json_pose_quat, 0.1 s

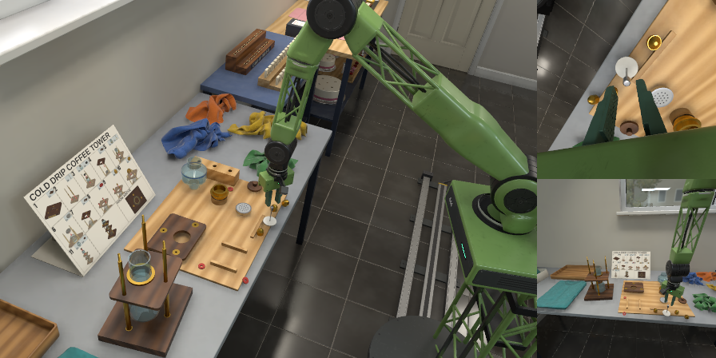R 722 -140 99, 0 0 -100, 79 61 0, 28. Base. Camera 693 1087 1189, 3 -78 -63, -99 -13 10
{"arm": {"position": [0.722, -0.140, 0.099], "rotation": [0.001, 0.439, 0.898, -0.001], "gripper": 0.028}, "base": [0.000, 0.000, 0.000]}

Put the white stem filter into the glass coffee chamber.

{"arm": {"position": [0.723, -0.140, 0.076], "rotation": [0.000, 0.438, 0.899, -0.001]}}
